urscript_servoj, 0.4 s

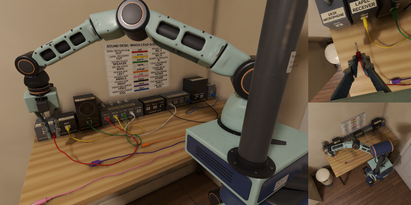R joints -44 60 22 57 -31 62 68, 463 530 92, 17 0 -99, 0 -100 0, 14. Torso joints 316. Base. Camera -237 444 437, 82 -43 -36, -47 -88 -2
servoj([-0.7634, 1.0530, 0.3823, 0.9944, -0.5324, 1.0827, 1.1872])
rq_move(230)
set_torso([0.316])
set_base([0.000, 0.000, 0.0000])

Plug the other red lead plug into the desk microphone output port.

servoj([-0.7646, 1.0576, 0.3823, 0.9887, -0.5326, 1.0841, 1.1859])
rq_move(255)
set_base([0.010, 0.017, -0.0029])
